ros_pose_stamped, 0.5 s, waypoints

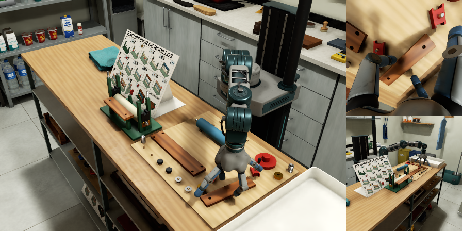R 589 448 52, 1 0 -100, 14 99 0, 59, tips 0 -39 157, 124 0 137, 0 39 158, -124 0 138. Base. Camera 1209 986 875, -48 -67 -56, -81 59 0
pose: {position: {x: 0.5890, y: 0.4478, z: 0.0522}, orientation: {x: 0.072, y: 0.997, z: 0.000, w: 0.003}}
gripper: {position: 0.0593}
thumb: {thumb_x: 0.0000, thumb_y: -0.0393, thumb_z: 0.1574}
index: {index_x: 0.1244, index_y: 0.0000, index_z: 0.1374}
middle: {middle_x: 0.0000, middle_y: 0.0390, middle_z: 0.1578}
ring: {ring_x: -0.1241, ring_y: 0.0000, ring_z: 0.1376}
base: {forward: 0.0000, left: 0.0000, turn_left: 0.000}

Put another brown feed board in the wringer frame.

pose: {position: {x: 0.5874, y: 0.4467, z: 0.0228}, orientation: {x: 0.069, y: 0.998, z: 0.000, w: 0.000}}
thumb: {thumb_x: 0.0000, thumb_y: -0.0393, thumb_z: 0.1578}
index: {index_x: 0.1243, index_y: 0.0000, index_z: 0.1375}
middle: {middle_x: 0.0000, middle_y: 0.0389, middle_z: 0.1579}
ring: {ring_x: -0.1240, ring_y: 0.0000, ring_z: 0.1376}
